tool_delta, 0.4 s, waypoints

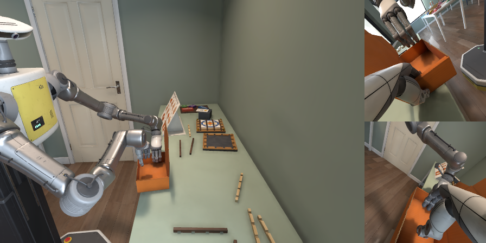R -231 616 930, 0 100 4, 1 -4 100, 48, tips 13 19 134, 25 83 135, 6 83 135, -11 84 131. L -189 714 1094, 0 100 0, -13 0 99, 3, tips 20 -54 130, 24 -74 135, 6 -74 134, -12 -74 131. Base. Camera 1524, -1 39 92, 100 2 0

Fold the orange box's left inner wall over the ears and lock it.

R512514495496501505499t500500500i500501500m500500500r500500500 L500500502500500500497t498476487i498521493m500508497r500504499 B500500500
